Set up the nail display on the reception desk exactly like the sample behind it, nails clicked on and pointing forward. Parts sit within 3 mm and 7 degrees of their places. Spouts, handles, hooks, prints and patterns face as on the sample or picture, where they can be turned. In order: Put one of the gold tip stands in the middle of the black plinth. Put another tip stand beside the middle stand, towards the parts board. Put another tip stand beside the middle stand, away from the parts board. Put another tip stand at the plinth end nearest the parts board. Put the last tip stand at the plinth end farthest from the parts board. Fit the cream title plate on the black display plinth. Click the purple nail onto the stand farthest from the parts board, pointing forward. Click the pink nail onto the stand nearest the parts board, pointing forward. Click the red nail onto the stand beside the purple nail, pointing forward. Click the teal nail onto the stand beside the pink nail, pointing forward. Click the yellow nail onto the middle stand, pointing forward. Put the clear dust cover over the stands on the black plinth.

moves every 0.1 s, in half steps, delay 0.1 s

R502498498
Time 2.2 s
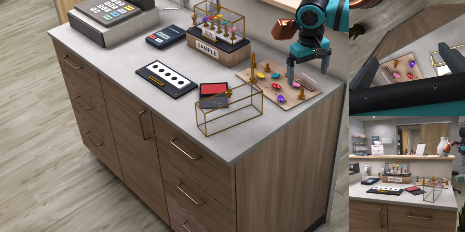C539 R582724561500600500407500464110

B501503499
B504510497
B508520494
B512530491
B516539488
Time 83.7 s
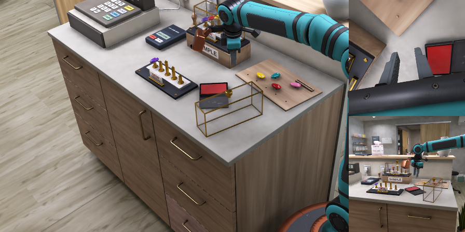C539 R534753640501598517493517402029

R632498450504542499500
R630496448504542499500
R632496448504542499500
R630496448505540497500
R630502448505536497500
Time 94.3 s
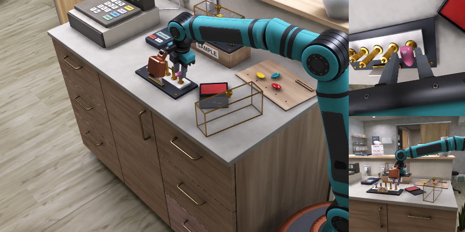C539 R479762638487598517562522425030

R588452482498514500500
R617460476496532497500
R634474473494552497503
R638486472493568495500
R639492470490576496500
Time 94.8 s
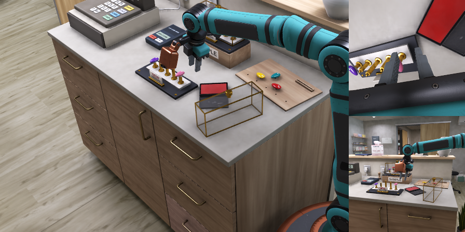C539 R497753635490598518549520415033

R639494470488578496500
R639496470488578498500
R639498470488578500500
R639498470490578500500
R639500468490578500500
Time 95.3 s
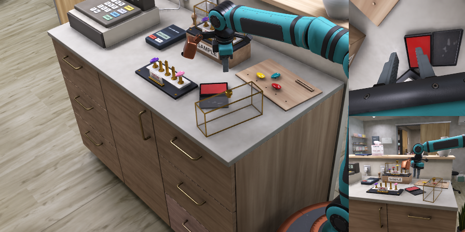C539 R526753629500599512496512401033

R637502467489578502500
R635510469489578504500
R632518471491578505500
R624538471493570505500
R609556475493558505500
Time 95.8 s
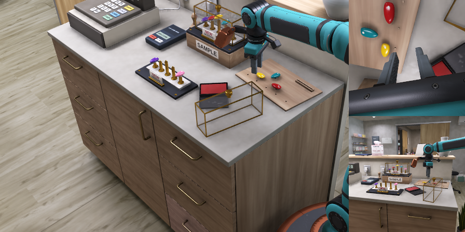C539 R554755623502600503442504419033

R578562482495538503500
R544558489498520502500
R519538495
hold
R502504498
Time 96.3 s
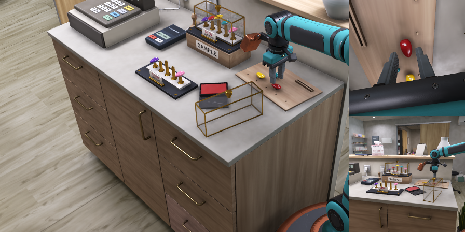C539 R570766619499600500421499438033

hold
hold
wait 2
R498500500
hold
hold
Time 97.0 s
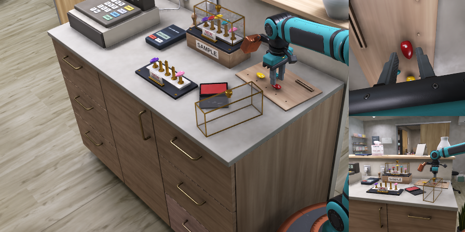C539 R570767620500600500422500438033

hold
hold
R502514498
R502528498500498500500
R500536498
R500532498
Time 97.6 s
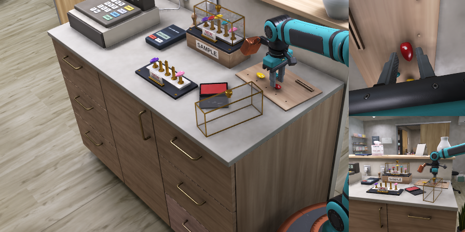C539 R570770620500600500422500438033

R500520498
hold
hold
hold
R500498498500500500467
hold
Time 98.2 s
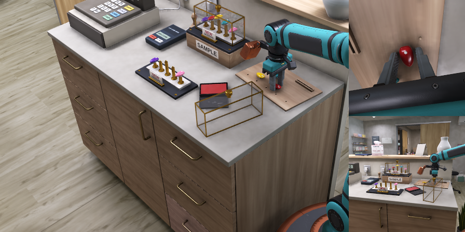C539 R570774620500600500422500437033

hold
hold
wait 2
R500480498
R498460498
R489424502502496500500
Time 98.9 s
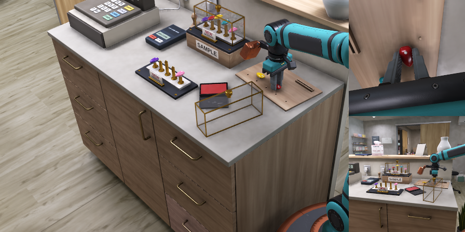C539 R570773620500600500422500437021

R476400508502492500500
R451392516500482500500
R427400525500470500500
R405420535500458500500
R390440541500450500500
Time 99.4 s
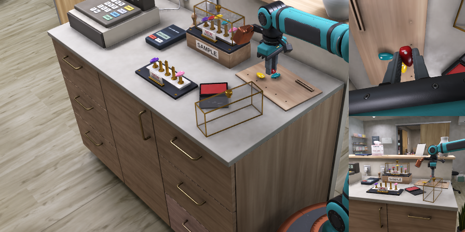C539 R563755622500600500428500430021

R380464543498446500500
R373480546498444500500
R371490546500442500500
R371496546500442502500
R373498546500444502500
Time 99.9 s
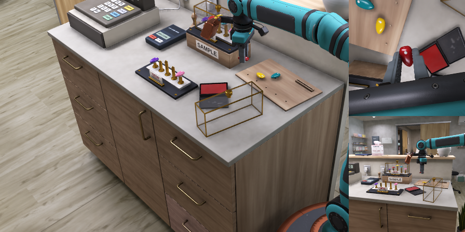C539 R538746632501600500460500408021

R373498546500444502500
R373498546500444502500
R373498546500444502500
R375498547500444500500
R375500547500444500500
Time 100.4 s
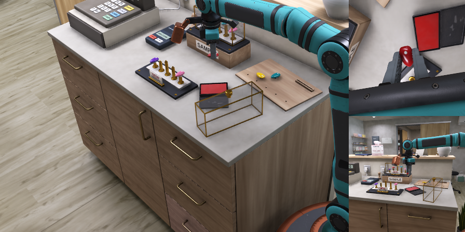C539 R510746642500600500501500400021

R375498547502444500500
R375498547500444502500
R375498547500444502500
R375500547500448502500
R377504547500456500500
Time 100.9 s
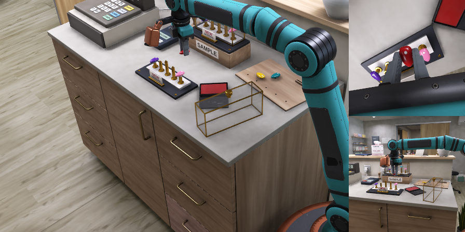C539 R483746652500600500542500409021

R382506544502466500500
R405512535500478500500
R435514524
R468510513
R487502504
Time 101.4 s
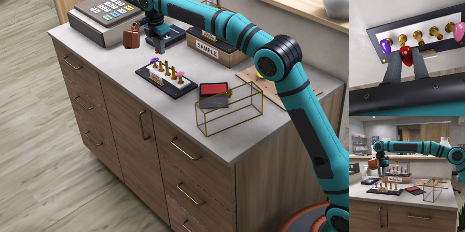C539 R460749661501600500562499422021

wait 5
R504496499
hold
hold
R504496499
hold
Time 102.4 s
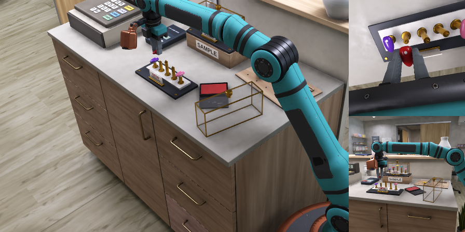C539 R458749662500600500562500422021

hold
R504510501
R508524501
R510542504
R510550504
R508546503
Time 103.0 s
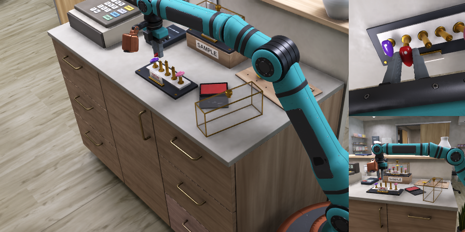C539 R459754662500600500562500422021

R506538501
R502530500
R502530498
R502536498
R502544500500500500500
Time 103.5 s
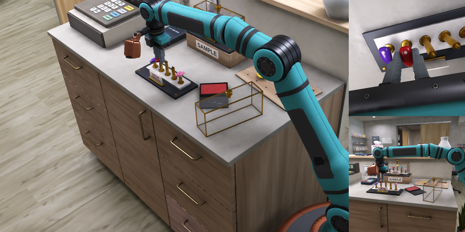C539 R460760663500600501562501422021

R500546500
hold
R500548500
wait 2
R502532500
R502516500
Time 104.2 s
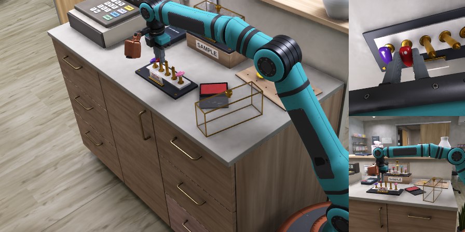C539 R460760663499600501562501422021

R502500500
R502486498
R502484498
hold
hold
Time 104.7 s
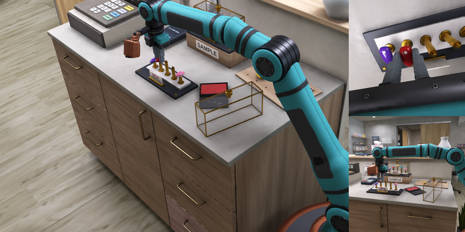C539 R459760663500600500562499422021

hold
hold
R502502498
R502508498
R502510498
R502504498500500500510
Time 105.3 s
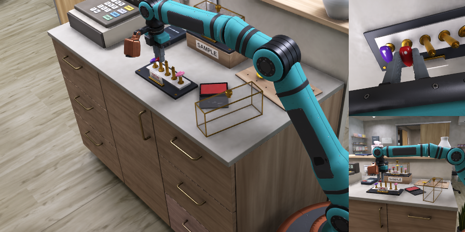C539 R459759663500600500562500422021

R502498498500500500508
hold
hold
R502494498
R504480499
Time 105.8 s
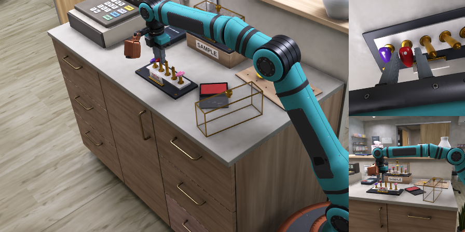C539 R459760663500600500562500422029

R509462495
R534442491
R563434484
R597446477
R618464470502502498500
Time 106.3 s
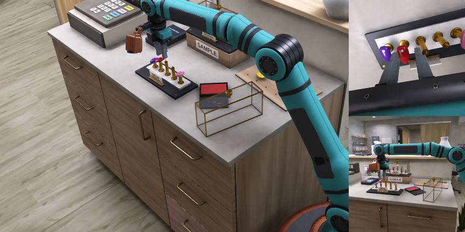C539 R464753662500600500562500422029

R631484468
R633492469503504496500
R635496469503504494500
R635496469503504494500
R635498467503504494500
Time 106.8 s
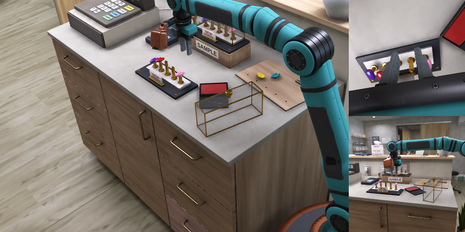C539 R490749656502600502561500421029

R637496467503506494500
R637496467505506495500
R637496469
R635496469503504494500
R635498469503504494500
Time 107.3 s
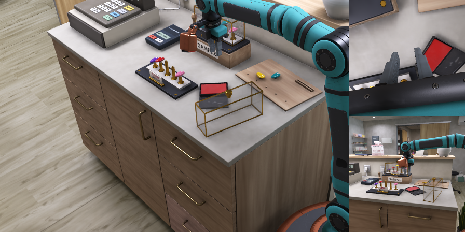C539 R518749649505600504558501419029

R635498469503506494500
R635496467503506494500
R635496467503506494500
R635498467503504494500
R633512469503504494500
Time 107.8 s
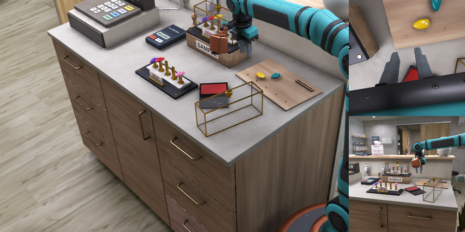C539 R547749643509599506555500417029

R624528471503504494500
R599560477
R570584483
R538586490
R517570495
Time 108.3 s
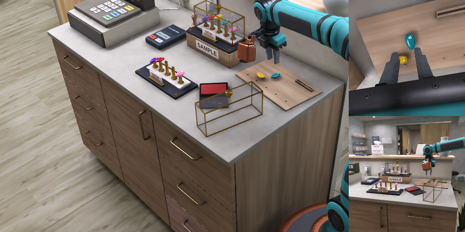C539 R571757638511599508553500415029

R505540497
hold
hold
hold
hold
hold
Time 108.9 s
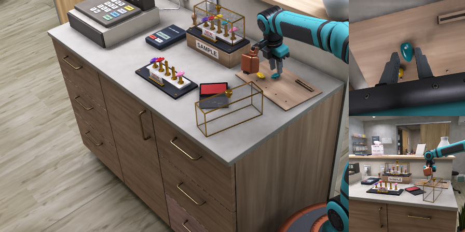C539 R572767637512599508553500415029

hold
R500498500
hold
hold
R500498498
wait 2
R498506498494500509500
R497514495489500518500
R497524495489500520500
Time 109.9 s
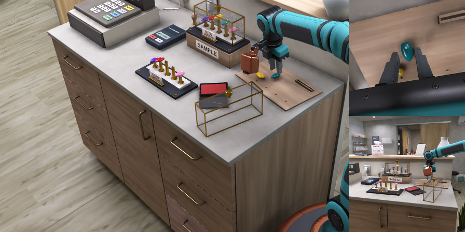C539 R572767637511599507553500415029

R497528495491500517500
R499526496494500509500
R498522498497500506500
R500512498
hold
